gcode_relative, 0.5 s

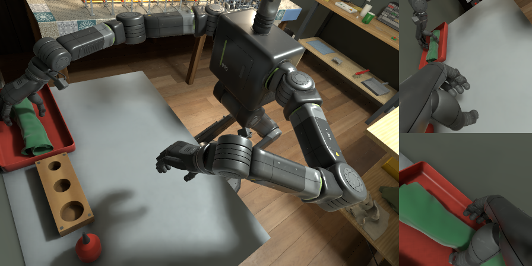R 766 -159 39, 9 1 -100, 99 12 9, 73, tips 15 3 125, 21 90 126, 4 90 125, -13 91 122, -28 92 108. L 473 254 132, 0 -1 -100, -30 95 -1, 40, tips 15 -19 125, 21 -74 126, 4 -75 126, -13 -75 121, -27 -77 109. Base. Camera 729 494 672, -52 -44 -73, -80 55 24

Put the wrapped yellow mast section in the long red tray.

T1 G91 G1 X-24.7 Y-7.6 Z53.4 A0.2 B0.8 C0.0 S72.8
T2 G91 G1 X0.0 Y0.0 Z0.0 A0.0 B0.0 C0.0 S40.2
